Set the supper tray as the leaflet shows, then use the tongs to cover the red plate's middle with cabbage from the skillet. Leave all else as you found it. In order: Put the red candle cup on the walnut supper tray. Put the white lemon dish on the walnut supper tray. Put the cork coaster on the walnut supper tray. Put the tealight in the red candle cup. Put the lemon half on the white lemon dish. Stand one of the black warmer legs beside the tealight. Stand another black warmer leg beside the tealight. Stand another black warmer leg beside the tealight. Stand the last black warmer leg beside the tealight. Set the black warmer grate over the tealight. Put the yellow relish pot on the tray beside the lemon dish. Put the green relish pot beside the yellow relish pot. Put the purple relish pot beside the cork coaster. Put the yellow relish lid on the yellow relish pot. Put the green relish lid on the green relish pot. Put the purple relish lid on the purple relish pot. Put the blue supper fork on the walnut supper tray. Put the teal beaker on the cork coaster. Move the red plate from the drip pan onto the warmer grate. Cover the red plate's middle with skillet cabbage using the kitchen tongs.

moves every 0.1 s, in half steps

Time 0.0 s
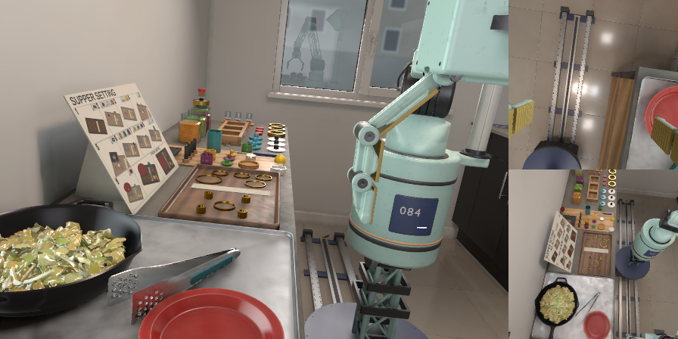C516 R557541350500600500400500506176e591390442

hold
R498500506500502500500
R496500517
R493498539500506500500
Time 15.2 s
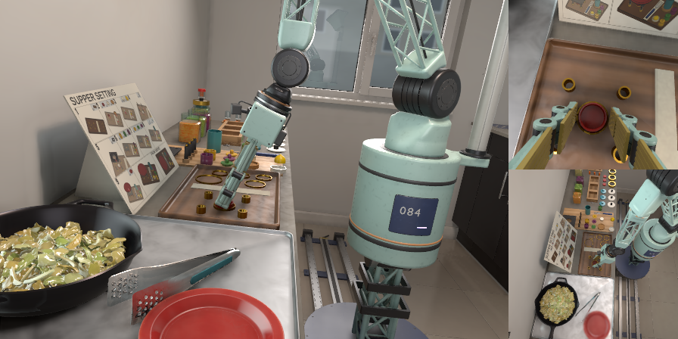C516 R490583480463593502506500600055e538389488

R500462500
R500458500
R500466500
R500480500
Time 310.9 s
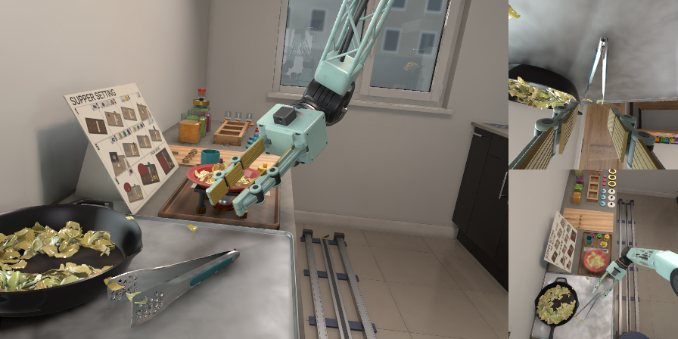C516 R494560414444547432578500437051e562424405

R502498501
hold
hold
hold
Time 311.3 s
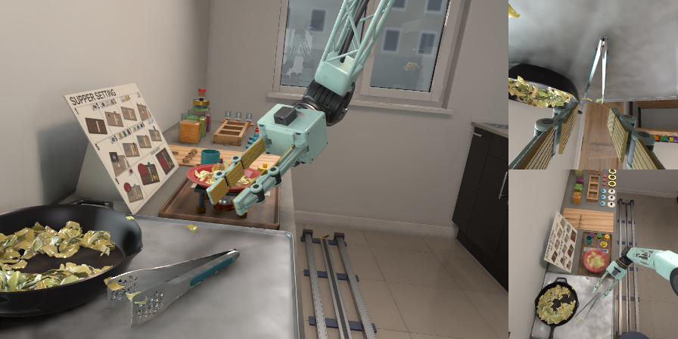C516 R495560414444547431578500437051e562425406

hold
hold
hold
hold
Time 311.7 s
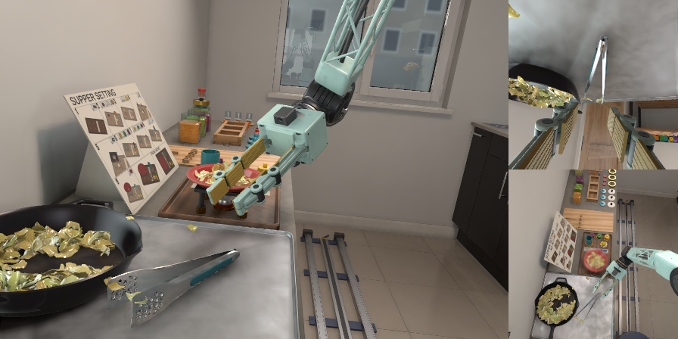C516 R495560414444547431578500437051e562425406

hold
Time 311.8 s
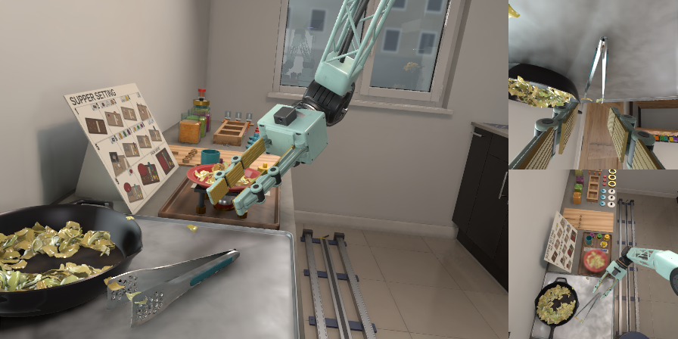C516 R495560414444547431578500437051e562425406

hold
hold
hold
hold
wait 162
done
